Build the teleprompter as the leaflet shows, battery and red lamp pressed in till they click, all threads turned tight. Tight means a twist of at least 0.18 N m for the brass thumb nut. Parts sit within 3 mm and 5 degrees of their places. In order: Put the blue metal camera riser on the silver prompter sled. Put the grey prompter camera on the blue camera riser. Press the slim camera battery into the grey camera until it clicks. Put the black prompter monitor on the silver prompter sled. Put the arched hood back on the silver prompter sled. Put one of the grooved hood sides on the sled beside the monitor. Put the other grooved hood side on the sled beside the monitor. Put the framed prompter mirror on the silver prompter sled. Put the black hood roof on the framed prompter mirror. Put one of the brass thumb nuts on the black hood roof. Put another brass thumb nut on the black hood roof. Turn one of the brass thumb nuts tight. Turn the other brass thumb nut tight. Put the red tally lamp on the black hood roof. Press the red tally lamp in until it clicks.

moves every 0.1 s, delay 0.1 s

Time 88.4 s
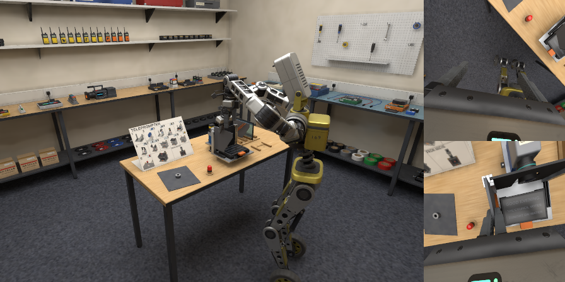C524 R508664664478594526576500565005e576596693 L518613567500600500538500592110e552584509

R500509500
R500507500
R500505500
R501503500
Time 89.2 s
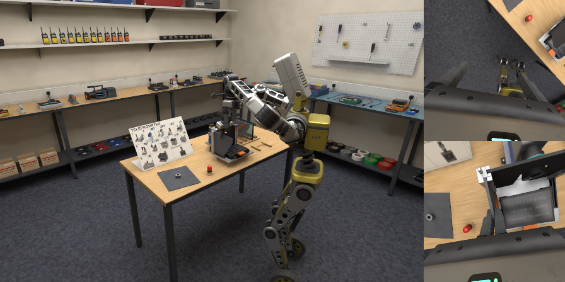C524 R508671664478594526576500565005e575599693 L518612567500600500538500592110e552584509

R500502500
R500505500
R501504500
hold
hold
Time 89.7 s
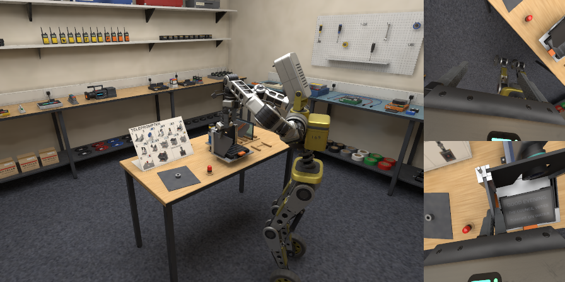C524 R508672664478594526576500565005e575600693 L518612567500600500538500592110e552584509

hold
R500502500500500500524
hold
hold
R500500500
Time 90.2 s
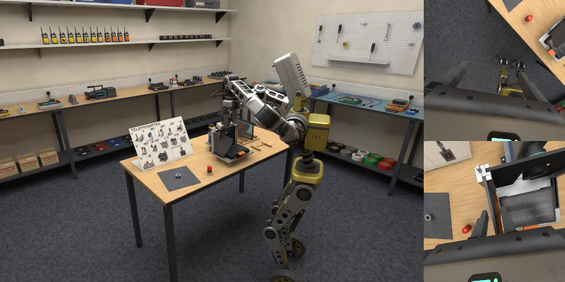C524 R508673664478594526576500565029e574600693 L518612567500600500538500592110e552584509

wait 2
R500490500
R501480502
R505473511
R509473524
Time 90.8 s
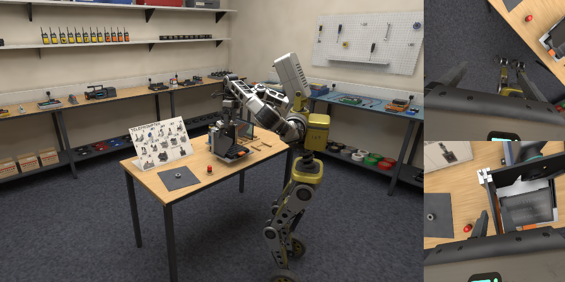C524 R508669665477594526576500565029e575598693 L518612567500600500538500592110e552584509

R516479541501500499500
R521487555
R523491560e536495537
R524492560500500499507e538497534
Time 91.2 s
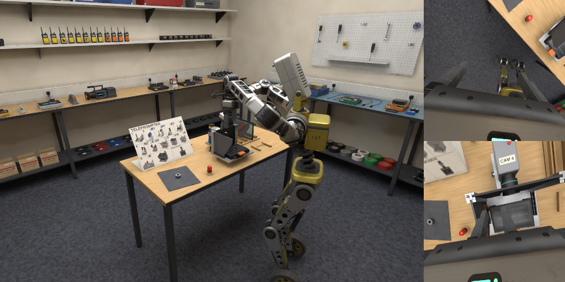C524 R515659681478594527576499565029e586594705 L518612567500600500538500592110e552584509

R524492559
R524494560501500499500
R524499560
R523503559501500499500
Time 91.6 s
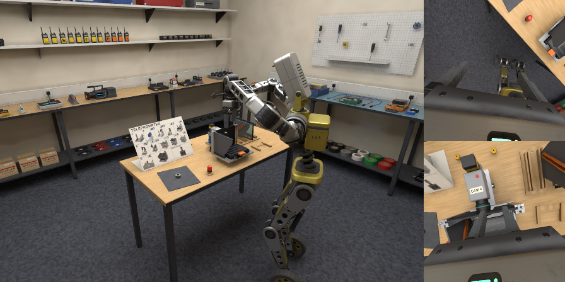C524 R526656707479594527576499565036e604594719 L518612567500600500538500592110e552584509

R523508559e532512518
R523512559501500499500e530513515
R523515558e527513512
R523517558500500499500
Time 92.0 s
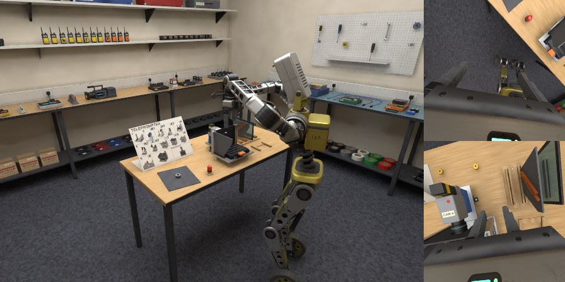C524 R536659733480594528576497565036e619600728 L518612567500600500538500592110e552584509

R523516559e522521510
R523516557501500499500e518521508
R519513546
R512508531
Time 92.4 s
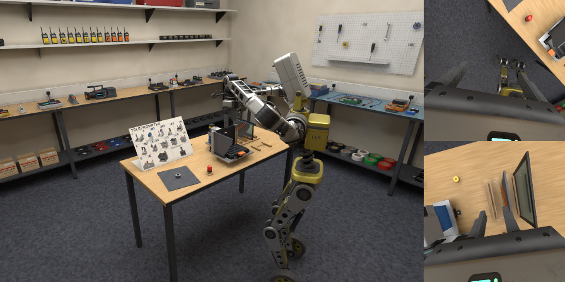C524 R547667758481594528576496565036e628608732 L518612567500600500538500592110e552584509

R505503515
R501501504
R500500500
hold
